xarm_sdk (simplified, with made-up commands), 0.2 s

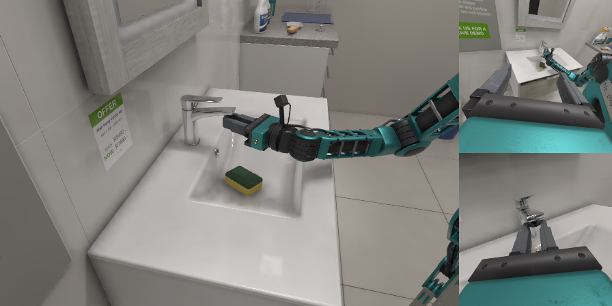R 368 -642 899, 39 -92 0, -92 -39 0, 22. L 311 64 1191, 26 -93 -26, -96 -28 1, 94. Camera 729 -57 1275, -43 -70 -57, -85 52 0
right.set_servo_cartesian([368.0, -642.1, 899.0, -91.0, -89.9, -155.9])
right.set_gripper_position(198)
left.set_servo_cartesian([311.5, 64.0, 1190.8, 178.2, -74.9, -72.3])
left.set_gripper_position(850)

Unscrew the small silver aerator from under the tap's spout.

right.set_servo_cartesian([369.2, -642.1, 898.0, -91.3, -89.9, -165.1])
right.set_gripper_position(0)
left.set_servo_cartesian([311.6, 64.2, 1190.8, 178.1, -74.9, -72.2])
